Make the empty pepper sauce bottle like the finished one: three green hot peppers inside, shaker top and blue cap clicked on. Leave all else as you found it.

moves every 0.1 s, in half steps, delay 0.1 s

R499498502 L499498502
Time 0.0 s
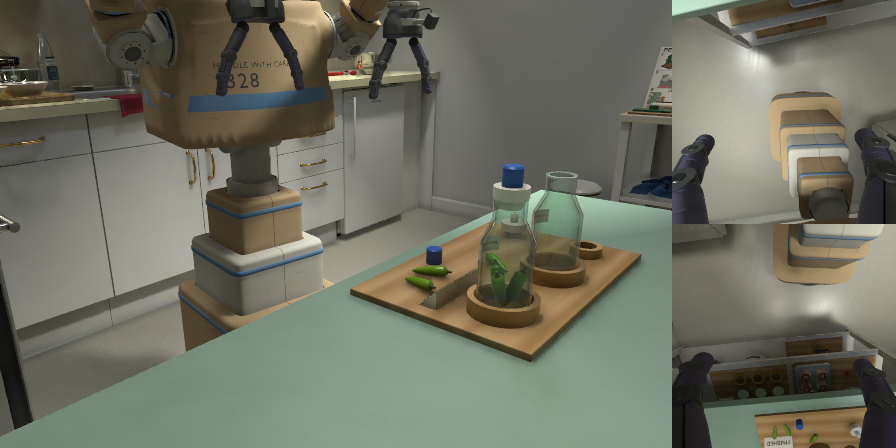C518 R469513485500600500578500562126t500426646i500574647e413437491 L532520530500600500422500438126t500575646i500426647e541441585

B501499500
B505496501
B511491503
B517487504
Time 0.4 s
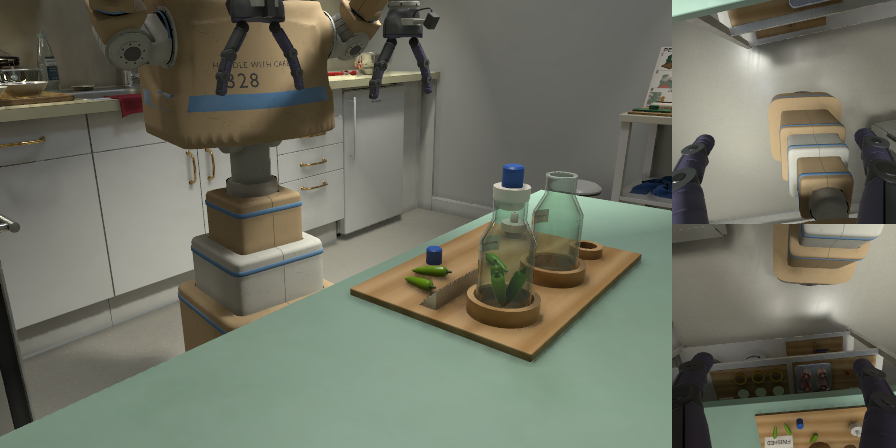C518 R469513484500600500578500563126t500426646i500574647e413437490 L532520528500600500422500438126t500575646i500426647e541442584

B522483505
B527479507
B531476508
L497496503 B535472509
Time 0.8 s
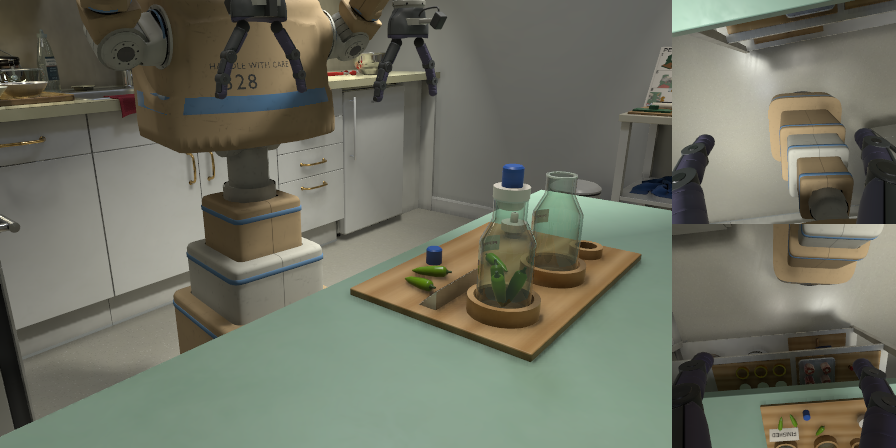C518 R471513472500600500577500564126t500426646i500574647e415437479 L533520517500600500423500436126t500575646i500426647e541442574

B538469509
B542467510
B544466511
B547463512
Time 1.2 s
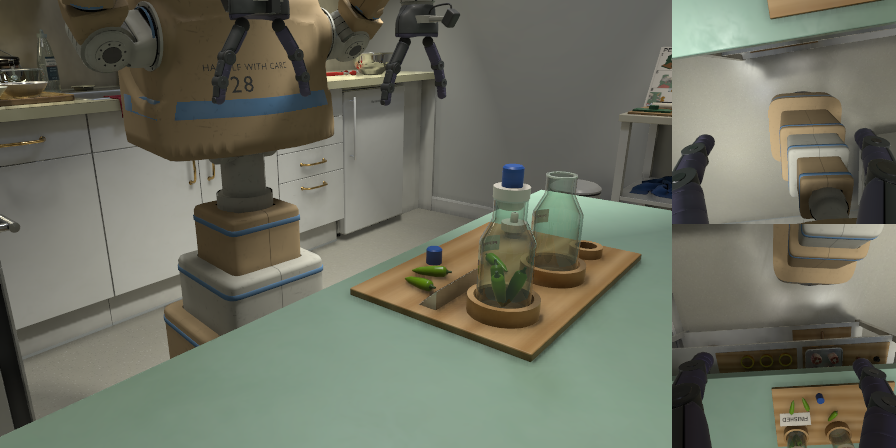C518 R474513452500600500575500566126t500426646i500574647e418437459 L535520499500600500425500434126t500575646i500426647e542442557

R499498501 B547463512
B548462512
B548462512
B547463511
